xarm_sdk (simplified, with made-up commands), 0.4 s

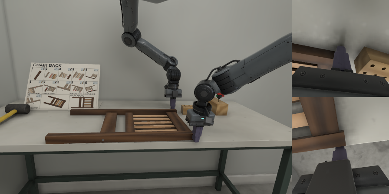R 148 -105 19, 7 13 -99, 89 -46 1, 0. L 320 208 23, -7 -14 -99, 89 -46 0, 0. Base. Camera -400 -497 349, 57 78 -25, 81 -58 4
right.set_servo_cartesian([147.8, -104.5, 18.5, 179.7, -8.6, 62.4])
right.set_gripper_position(0)
left.set_servo_cartesian([320.4, 208.2, 22.9, 179.9, 9.1, 62.5])
left.set_gripper_position(0)
base.move(0.0, 0.0, 0.0)

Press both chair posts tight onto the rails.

right.set_servo_cartesian([148.5, -101.0, 16.5, 179.7, -9.6, 62.7])
right.set_gripper_position(45)
left.set_servo_cartesian([322.9, 210.5, 23.2, 180.0, 10.2, 62.9])
left.set_gripper_position(2)
base.move(-0.2, 0.0, 0.0)
